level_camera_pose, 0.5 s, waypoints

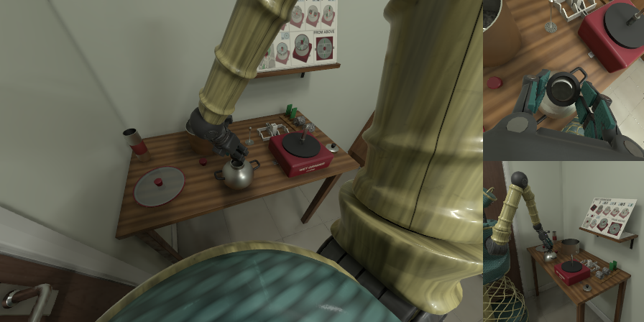R -21 429 456, 30 85 43, 83 -1 -56, 58. Camera 602, 0 72 69, 100 0 0
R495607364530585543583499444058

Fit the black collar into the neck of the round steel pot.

R495608363530586542583499444046
